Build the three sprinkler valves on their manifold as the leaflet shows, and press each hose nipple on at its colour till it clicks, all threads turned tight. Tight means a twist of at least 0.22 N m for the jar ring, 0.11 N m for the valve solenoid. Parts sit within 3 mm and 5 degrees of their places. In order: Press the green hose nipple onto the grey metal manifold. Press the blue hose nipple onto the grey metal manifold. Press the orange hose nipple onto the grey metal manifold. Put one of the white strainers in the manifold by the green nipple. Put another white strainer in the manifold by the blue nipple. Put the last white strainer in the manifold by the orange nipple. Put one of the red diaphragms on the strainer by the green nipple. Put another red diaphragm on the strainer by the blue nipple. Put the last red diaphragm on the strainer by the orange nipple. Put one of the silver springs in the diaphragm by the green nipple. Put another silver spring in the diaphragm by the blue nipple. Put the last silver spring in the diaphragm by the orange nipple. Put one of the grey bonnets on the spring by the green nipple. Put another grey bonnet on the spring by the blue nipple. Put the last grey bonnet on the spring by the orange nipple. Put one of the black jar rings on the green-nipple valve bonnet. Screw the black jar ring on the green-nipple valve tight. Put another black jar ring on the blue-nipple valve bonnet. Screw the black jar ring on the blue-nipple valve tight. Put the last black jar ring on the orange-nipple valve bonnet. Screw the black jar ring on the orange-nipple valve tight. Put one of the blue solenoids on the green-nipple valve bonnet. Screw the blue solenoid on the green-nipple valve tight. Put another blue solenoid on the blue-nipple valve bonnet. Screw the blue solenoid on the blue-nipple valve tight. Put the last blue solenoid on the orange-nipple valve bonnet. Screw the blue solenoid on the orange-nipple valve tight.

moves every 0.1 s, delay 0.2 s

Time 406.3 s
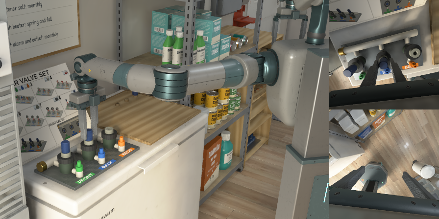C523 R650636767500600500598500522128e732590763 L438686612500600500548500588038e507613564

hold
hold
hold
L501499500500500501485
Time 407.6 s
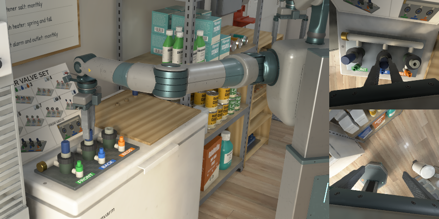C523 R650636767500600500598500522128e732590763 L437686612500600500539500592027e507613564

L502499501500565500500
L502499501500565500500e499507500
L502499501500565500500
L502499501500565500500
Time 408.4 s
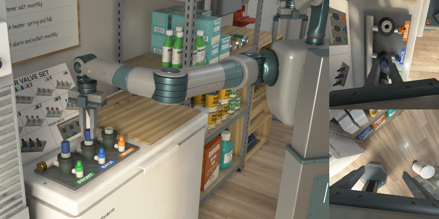C523 R650636767500600500598500522128e732590763 L437686612500600500589500455027e508617563

L503499501500564500500e497504502
L503499500500555500500
L503499500500545500500
L503499500500539500500
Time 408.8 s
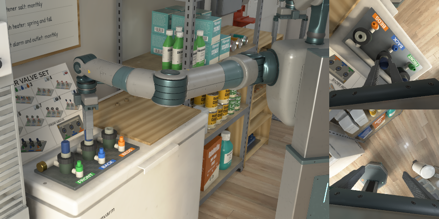C523 R650636767500600500598500522128e732590763 L437686612500600500519500402027e507619563

L502499500500535500500
L501499500500524500500
L500499501500513500500
hold
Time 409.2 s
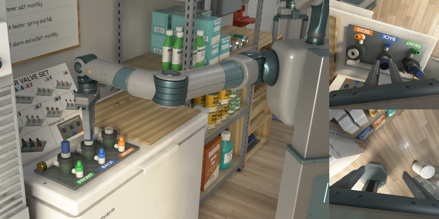C523 R650636767500600500598500522128e732590763 L438686612500600500473500404028e507619563

hold
hold
L501499501500501500511
hold
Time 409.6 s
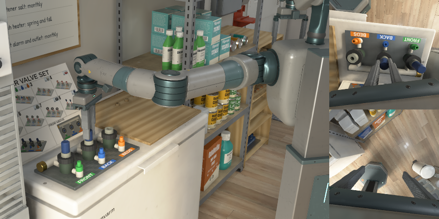C523 R650636767500600500598500522128e732590763 L438686612500600500467500406027e507619563

hold
L501498498
L501492498e500502500
L501480498
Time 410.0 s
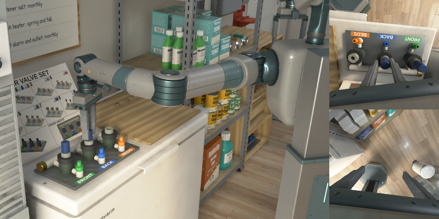C523 R650636767500600500598500522128e732590763 L438686613500600500466500406038e507619564

L502469503500499500500
L503461510500496500500
L506466524500492500510
L508478539500486500500
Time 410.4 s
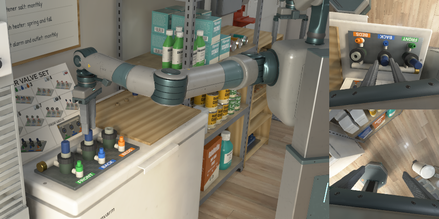C523 R650636767500600500598500522128e732590763 L438677614500600500467500405038e507616564

L511491552500481500500
L512497558500478500500e478501523
L512499559500478500500e476504526
L512499559501478500500
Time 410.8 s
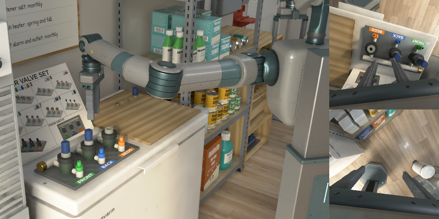C523 R650636767500600500598500522128e732590763 L441672631500600500488500401048e501614571

L512499560501478500500
L512498560501478500500
L512498560500478500500
L512499560500478500500
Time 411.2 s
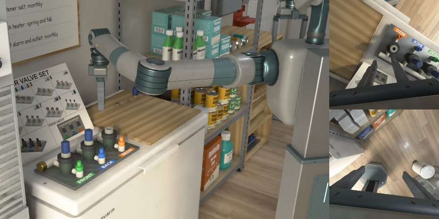C523 R650636767500600500598500522128e732590763 L446672653500600500516500401048e492615582

L512499560500478500500
L512499560501478500500e476512545
L512499560501478500500e477515548
L512499560501478500500
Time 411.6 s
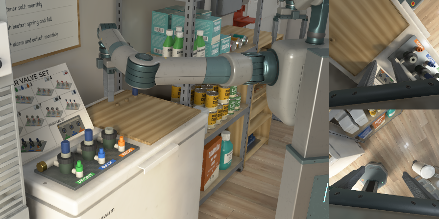C523 R650636767500600500598500522128e732590763 L450672672500600499540499408048e486616593

L512498560500478500500
L512498560500478501500
L512499560500478501500
L512499559501478501500
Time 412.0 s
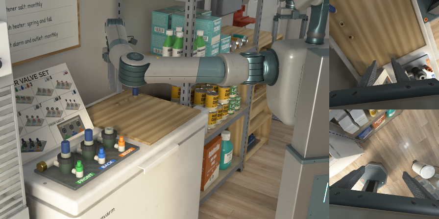C523 R650636767500600500598500522128e732590763 L455672697500600500566499425048e477622617

L512499559501478500500
L512498559501478500500
L513499560500478500500
L512499560500478500500
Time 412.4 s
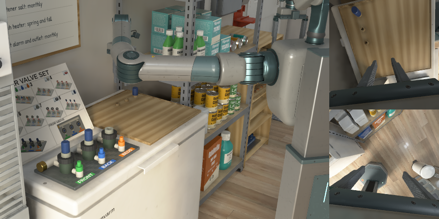C523 R650636767500600500598500522128e732590762 L460672719500600500585500447048e474627638

L512498560500478501500
L512498560500478501500e508502563
L512500559501479501500e511501562
L512502557501479501500e514502559
